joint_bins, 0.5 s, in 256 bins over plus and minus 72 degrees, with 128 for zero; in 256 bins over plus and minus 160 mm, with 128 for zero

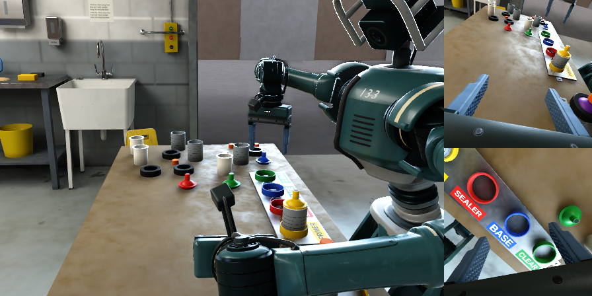R joints 100 57 -84 139 -76 95 21, 288 -182 160, 0 0 -100, 89 -46 0, 85. L joints 67 73 -73 75 -25 87 -96, 448 336 161, -1 -94 -34, -100 1 0, 82. Torso joints 388. Base. Camera 509 903 490, -8 -95 -29, -100 8 1

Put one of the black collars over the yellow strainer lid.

122 170 133 121 124 136 56 197 128 128 128 128 128 128 128 189 128 128 128 128
